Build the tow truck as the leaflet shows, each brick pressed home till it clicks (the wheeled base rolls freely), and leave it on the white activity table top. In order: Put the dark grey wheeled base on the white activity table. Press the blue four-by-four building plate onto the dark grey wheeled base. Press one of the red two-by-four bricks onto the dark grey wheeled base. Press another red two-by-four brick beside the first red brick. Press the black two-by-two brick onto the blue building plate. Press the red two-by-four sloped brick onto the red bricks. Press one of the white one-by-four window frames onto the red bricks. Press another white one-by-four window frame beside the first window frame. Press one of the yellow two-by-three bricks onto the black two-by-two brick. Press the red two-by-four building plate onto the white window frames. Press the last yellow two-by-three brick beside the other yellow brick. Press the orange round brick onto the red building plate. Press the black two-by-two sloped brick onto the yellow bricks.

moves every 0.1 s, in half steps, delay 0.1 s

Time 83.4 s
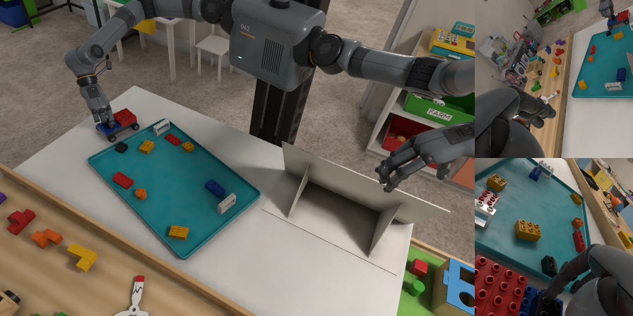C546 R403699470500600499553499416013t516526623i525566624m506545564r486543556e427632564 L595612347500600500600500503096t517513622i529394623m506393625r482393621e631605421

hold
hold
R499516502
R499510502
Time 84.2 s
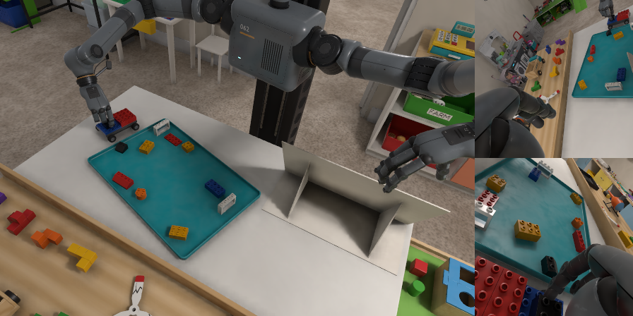C546 R403699470501600500553499415013t515526623i525566624m506545564r486543556e427632565 L594612347500600500600500503096t517513622i529394623m506393625r482393621e631605421

R500502500t500499500
Rt500498500i500502500
Rt500498500i500502500
Rt501494500i501505500m500500502r500499502
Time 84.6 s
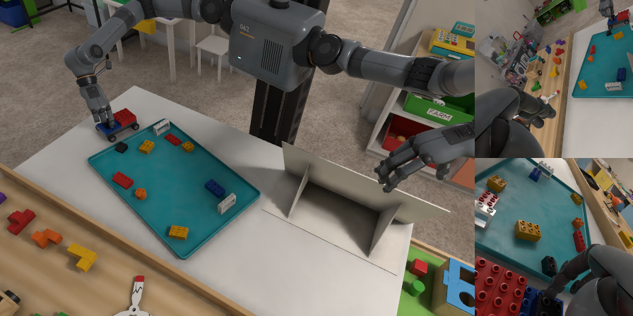C546 R403699470501600500554499416017t514523623i525568625m506545564r486543556e427632565 L594612347500600500600500503096t517513622i529394623m506393625r482393621e631605421

Ri501507500m500499505r500498505
Rt502496500i501505500m500500506r500497506
Rm500500506r500498507
Rm500500506r500499505
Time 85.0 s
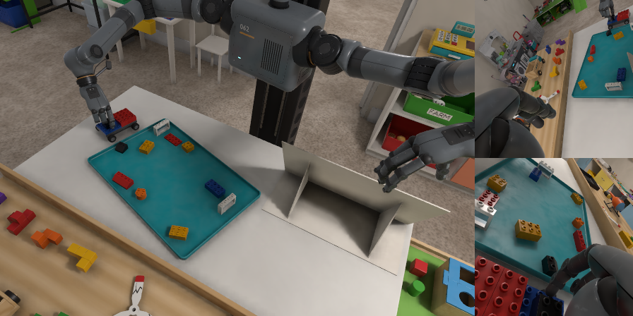C546 R403699470501600500554499416025t515518623i526575625m506544568r487541560e427632565 L594612347500600500600500503096t517513622i529394623m506393625r482393621e631605421

Rr500500504
Rm500499503
hold
Rm500500501
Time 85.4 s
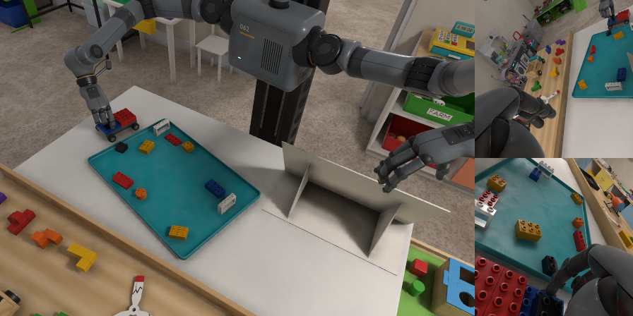C546 R403699470501600500554499416025t516518623i526575625m506544574r487540566e427632565 L594612347500600500600500503096t517513622i529394623m506393625r482393621e631605421

R500496500
R500482500
R500466500500502500500
R504458493500512500500
R509458486500522500500t500496500i500504500
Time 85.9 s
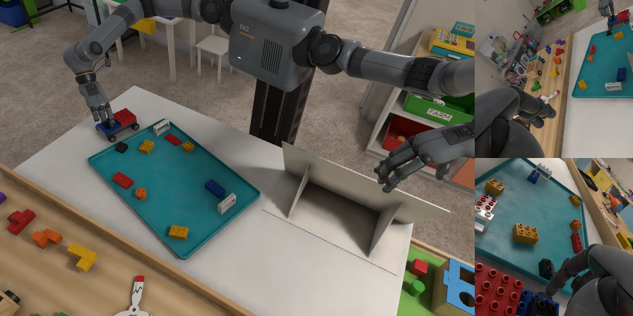C546 R403695470501600500553499415025t516518623i526575625m506544575r487540566e427630565 L594612347500600500600500503096t517513622i529394623m506393625r482393621e631605421

R510474480500530500500t500491500i501509500
R511490476498536499500t500486500i501513500
R511500476498538499500
R511502476500538500500
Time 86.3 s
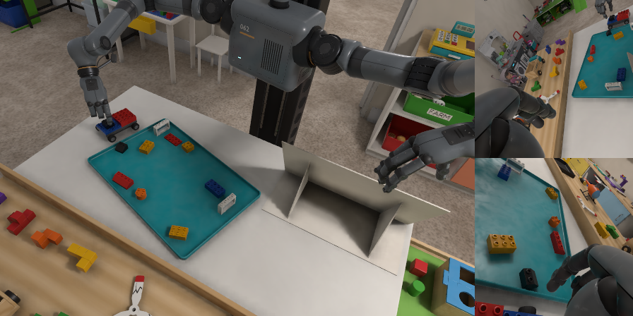C546 R405689466501600500533499406037t516510623i527583625m506544575r487540566e428626568 L594612347500600500600500503096t517513622i529394623m506393625r482393621e631605421

R511502476500538500500
R512502474498536499500
R512504474498536499500
R511504476500538500500
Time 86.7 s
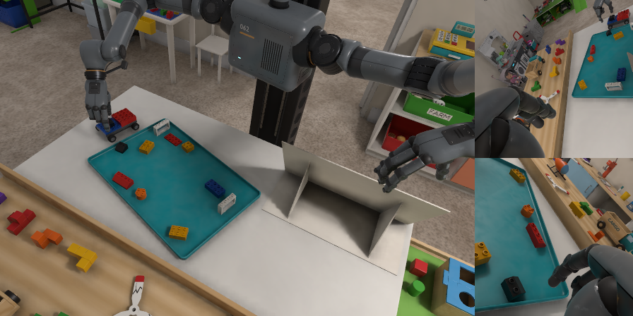C546 R407690460501600500505500400047t516503623i527588625m506544575r487540566e428624568 L594612347500600500600500503096t517513622i529394623m506393625r482393621e631605421

R511502476500538500500
R513502477498538499500
R513504477498538499500
R511504476500536500500
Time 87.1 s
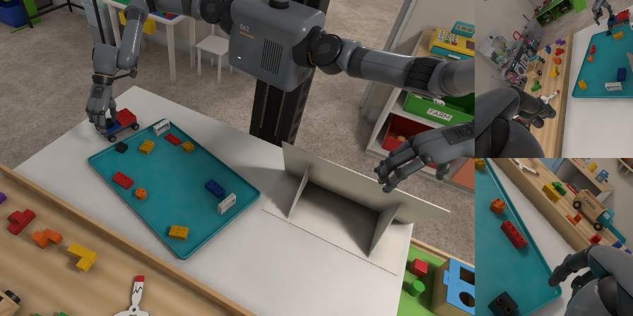C546 R410690455501600499477499403047t516503623i527588625m506544575r487540566e427628567 L594612347500600500600500503096t517513622i529394623m506393625r482393621e631605421

R510502476499536502500
R510502474499538502500
R512504474500538500500e497534470
R511504476500538500500
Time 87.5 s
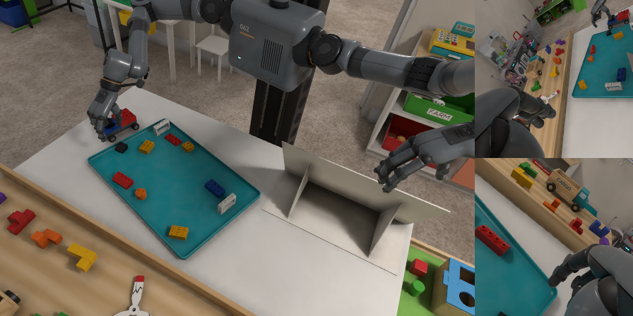C546 R412691449500600499450499413047t516503623i527588625m506544575r487540566e427636562 L594612347500600500600500503096t517513622i529394623m506393625r482393621e631605421

R511502476500538500500
R511504476500538500500
R511504476500536500500
R512504474500536500500
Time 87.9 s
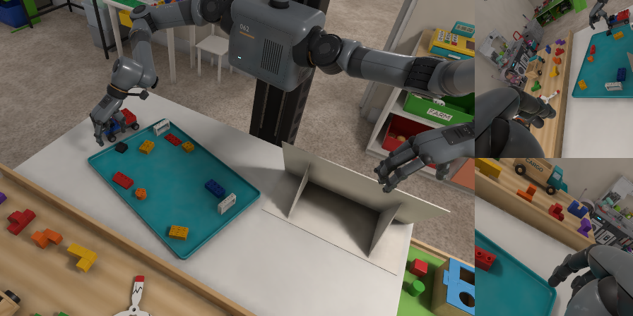C546 R414692444500600499427499431047t516503623i527588625m506544575r487540566e427644553 L594612347500600500600500503096t517513622i529394623m506393625r482393621e631605421

R512502474500538500500
R514502475500538500500
R511504476502536501500
R511504476502536501500
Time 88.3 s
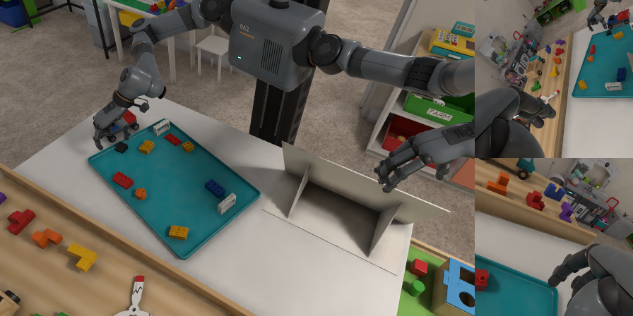C546 R417692438500600499411499455047t516503623i527588625m506544575r487540566e428651541 L594612347500600500600500503096t517513622i529394623m506393625r482393621e631605421

R511504476500536500500
R512502474500536500500
R513502477502538501500e517510438
R513504477502538501500e519506439
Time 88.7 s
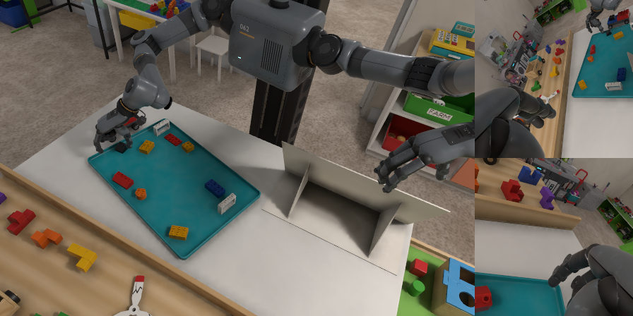C546 R419693433499600499402499481047t516503623i527588625m506544575r487540566e431656528 L594612347500600500600500503096t517513622i529394623m506393625r482393621e631605421

R512504474500536500500
R512504474500536500500
R511502476500536500500
R511502476500538500500e526498443
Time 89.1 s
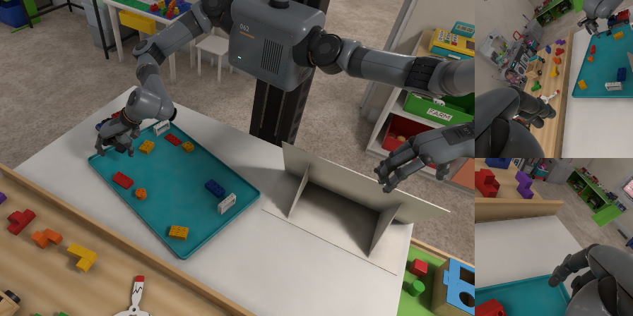C546 R422694427499600500401499510047t516503623i527588625m506544575r487540566e436657515 L594612347500600500600500503096t517513622i529394623m506393625r482393621e631604421

R512504474500538500500e511470445
R512504474500536500500e498442445
R511500476500536500500e499436448
R511500476500536500500e508440446
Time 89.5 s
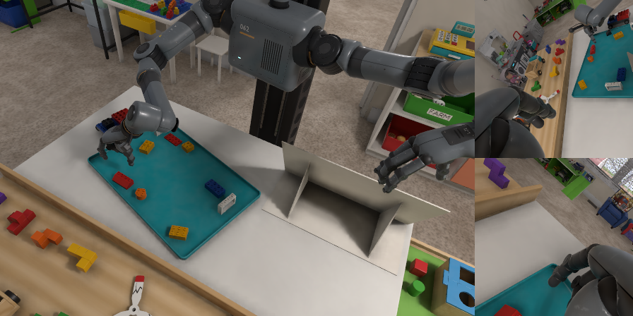C546 R425695422499600500407499538047t516503623i527588625m506544575r487540566e439651503 L594612347500600500600500503096t517513622i529394623m506393625r482393621e631604421

R511502476501536498500e518452447
R511500478501532498500e525468453
R507500485500524500500e521478467
R505500491500516500500e517490480
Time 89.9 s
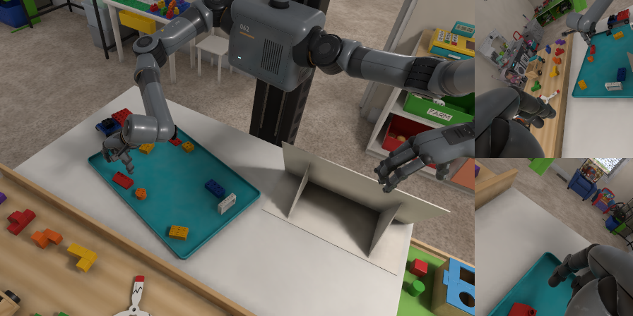C546 R427695417499600501421499561047t516503623i527588625m506544575r487540566e443641491 L594612347500600500600500503096t517513622i529394623m506393625r482393621e631605421

Re509498492
hold
R500500500
hold
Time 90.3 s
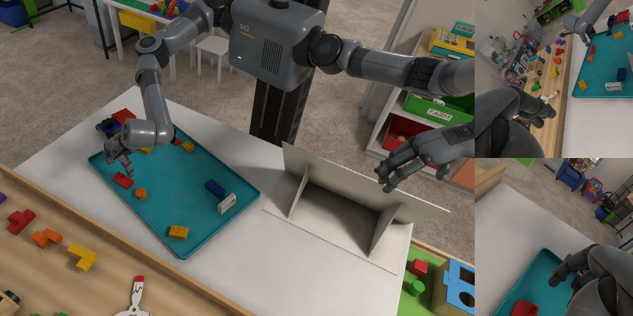C546 R428695416499600501426498567047t516503623i527588625m506544575r487540566e445640489 L594612347500600500600500503096t517513622i529394623m506393625r482393621e631604421

R501502498
R502518494500496500500
R500536492500494500500
R500544494500494500500
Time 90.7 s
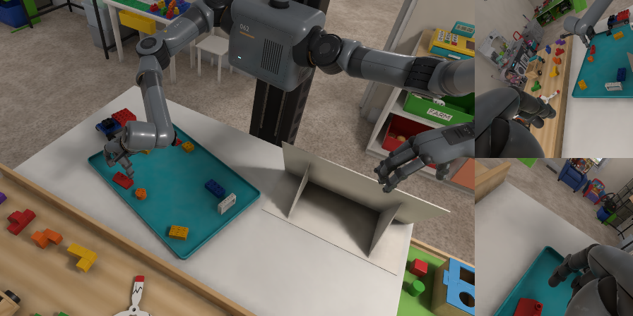C546 R428698415499600501424499565047t516503623i527588625m506544575r487540566e446640488 L594612347500600500600500503096t517513622i529394623m506393625r482393621e631604421

R501544496
R501534498
R499522502
R499512502
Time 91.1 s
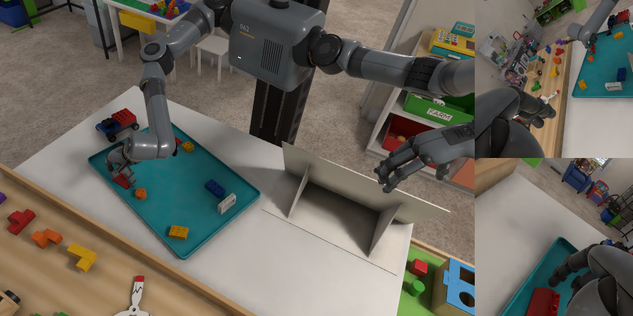C546 R428706414499600501423499564047t516503623i527588625m506544575r487540566e449644487 L594612347500600500600500503096t517513622i529394623m506393625r482393621e631604421

R500504500
hold
Rt501505500i500496500
Rt500507500i499494500
Ri499494500
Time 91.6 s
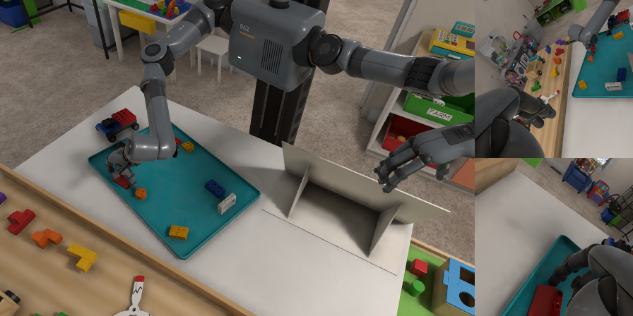C546 R428707414499600501423499564046t516504623i527588625m506544575r487540566e449644487 L594612347500600500600500503096t517513622i529394623m506393625r482393621e631604421

Rt500505500i499494500
Rt501505500i500494500
Rt502516500i499484499m500500497r500500498
Rt502527497i498474496r500500497
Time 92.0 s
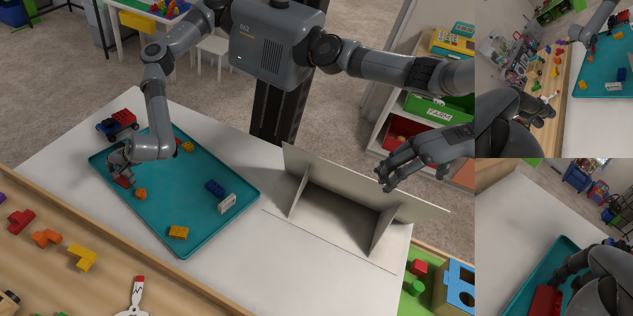C546 R428707414499600501423499564039t516508623i527583625m506544575r487540566e449644487 L594612347500600500600500503096t517513622i529394623m506393625r482393621e631605421

Rt502529496i498473495m500500497
Rt503529495i498472494m500500497r500500497
Rt505529496m500500497r500500497
R500498500m500500497
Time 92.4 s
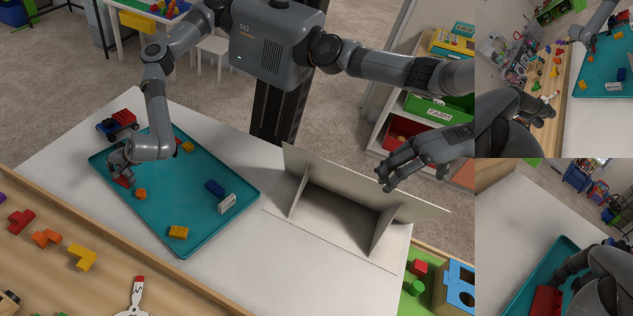C546 R428707414499600501423499564037t514510623i527582625m506544571r487540563e449644487 L594612347500600500600500503096t517513622i529394623m506393625r482393621e631605421

R500490500t506528496m500500497r500500497
R500478500
R499464502t506527496i498474495m500500497r500501497e486480504
R501452503
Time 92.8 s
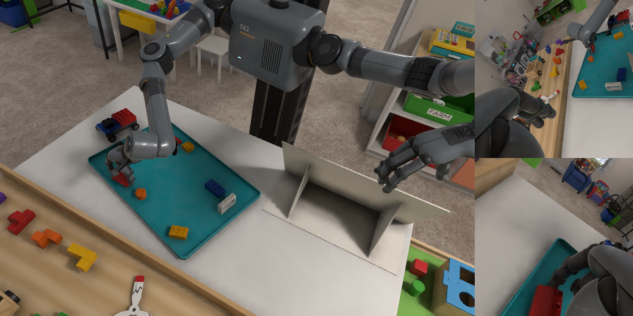C546 R428704414499600501423499564037t515509624i527582625m506544567r487540559e448644487 L594612347500600500600500503096t517513622i529394623m506393625r482393621e631605421

R500454500t505526496i498475495m500500497r500501498
R500464500t504525497m500501498r500501499
R500480500i498475496m500501498r500501499
Ri498476496r500501499
